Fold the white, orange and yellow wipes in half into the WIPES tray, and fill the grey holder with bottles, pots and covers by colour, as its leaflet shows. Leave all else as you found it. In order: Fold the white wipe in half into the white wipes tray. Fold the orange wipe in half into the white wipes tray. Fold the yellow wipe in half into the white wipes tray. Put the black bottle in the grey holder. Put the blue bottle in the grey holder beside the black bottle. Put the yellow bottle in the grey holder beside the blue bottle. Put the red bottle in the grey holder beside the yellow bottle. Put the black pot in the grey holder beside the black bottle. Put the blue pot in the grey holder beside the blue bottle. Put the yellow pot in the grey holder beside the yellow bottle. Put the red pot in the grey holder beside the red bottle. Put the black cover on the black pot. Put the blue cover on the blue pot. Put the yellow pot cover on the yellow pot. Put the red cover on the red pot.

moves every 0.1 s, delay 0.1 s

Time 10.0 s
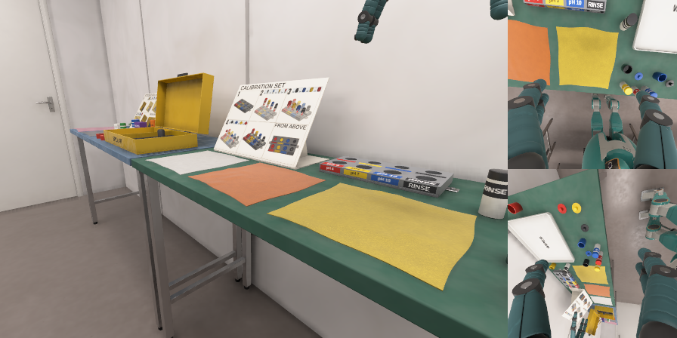C514 R602473226502591542419525448126t500425646i512574647m488574647e592441131 L556473340500600500570500429126t500575645i512426647m488426647e485439334 E545515

R520493515498499488500
R506503528497498497500e524504531
R493512534496497504500e524502537
R485514535496497507500e521500539
R482517533495497507500e519502539
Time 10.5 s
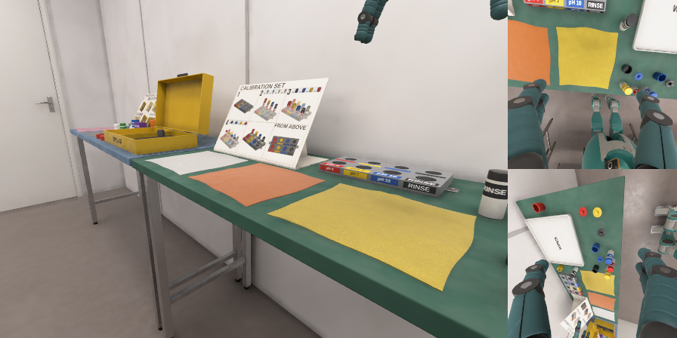C514 R608473238509592537424531443126t500425646i512574647m488574647e602443143 L556473340500600500570500429126t500575645i512426647m488426647e485439333 E545515

R482515530494497506500e515499540
R481515528494498505500e512499538
R480514526494498504500e510501537
R480513524494498503500e507498534
R481513522494498503500e504496534
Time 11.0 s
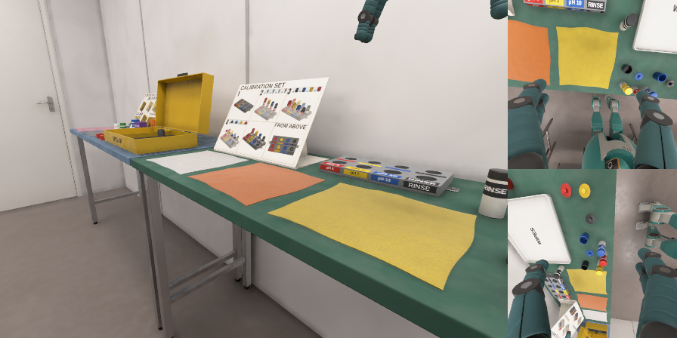C514 R597481253498596527424516437126t500425646i512574647m488574647e610443164 L556473340500600500570500429126t500575645i512426647m488426647e485439333 E545515

R481511520494498502500
R481512518494498501500
R482510516494498500500e500498530
R484510514494498500500e498495526
R485510513495498499500e497495524
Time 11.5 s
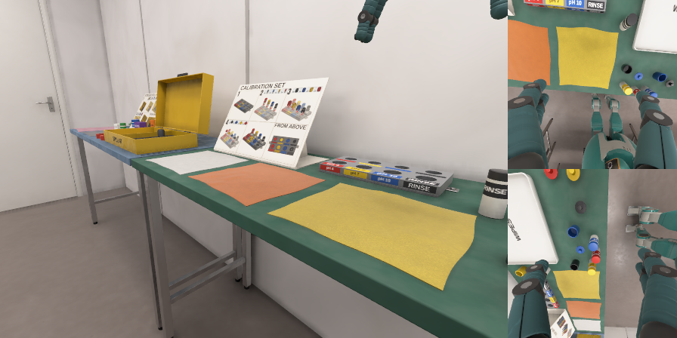C514 R587487263495599515426506433126t500425646i512574647m488574647e611442182 L556473340500600500570500429126t500575645i512426647m488426647e485439333 E545515

R485510511495499499500e497498524
R486508510495499499500e497499522
R488507509496499499500e495496520
R489507508497499498500
R490506506497500498500
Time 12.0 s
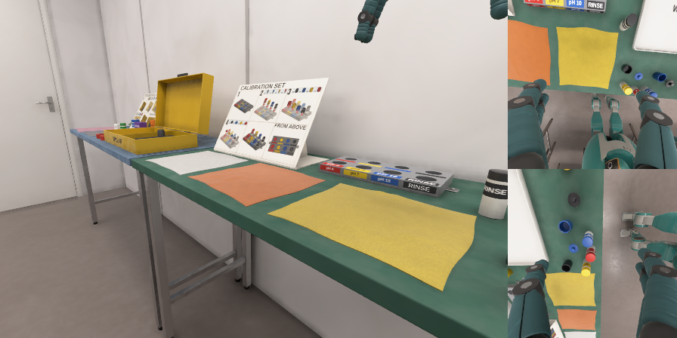C514 R580492268497600506428502431126t500425646i512574647m488574647e609440194 L556473340500600500570500429126t500575645i512426647m488426647e485439333 E545515

R491505505497500499500
R493505505497499499500
R494504504498499499500
R495503503499500499500
R496502502499500499500e498497505
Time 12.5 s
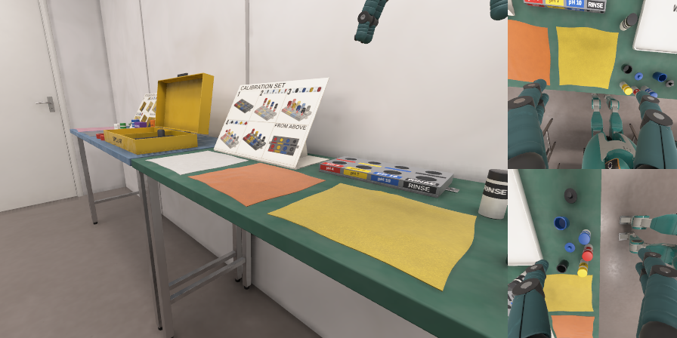C514 R576495271499600501428500430126t500425646i512574647m488574647e608439202 L556473340500600500570500429126t500575645i512426647m488426647e485439333 E545515

Re498496504
hold
R499501500
hold
R500500500
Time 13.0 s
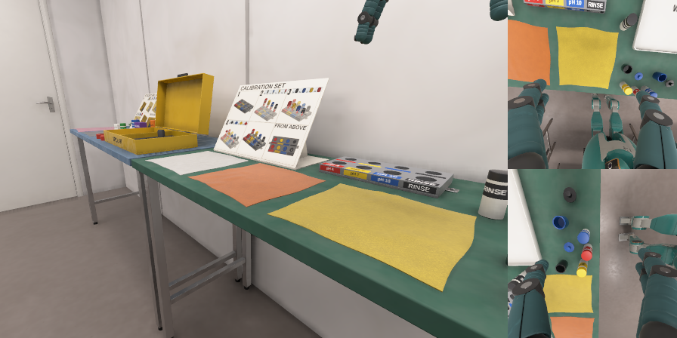C514 R575495271500600500428500430126t500425646i512574647m488574647e607439203 L556473340500600500570500429126t500575645i512426647m488426647e485439333 E545515

hold
Rt500506500i500494500m500494500 L499501499500498500500t500494500i500506500m500506500
Rt500512500i500488500m500488500 L498504494500493500500t500488500i500512500m500512500e495496501
Rt500511500i500489500m500489500 L497507490500488500500t500489500i500511500m500511500e492495502
Rt500509499i500490499m500490499 L496507488500485500500t500491500i500511500m500511500e491498503
Rt500507500i500489500m500489500 L495507488500484500500t500493500i500511500m500511500e492500503
